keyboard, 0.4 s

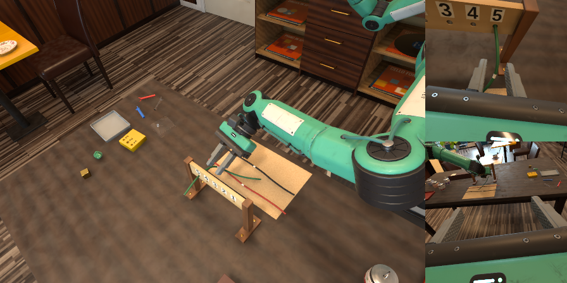R 281 420 1097, -56 18 -81, -82 0 57, 110. L -65 642 458, -65 59 -48, -61 -3 79, 30. Camera 1511, -9 76 65, 99 11 0

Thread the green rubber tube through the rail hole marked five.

L> x30
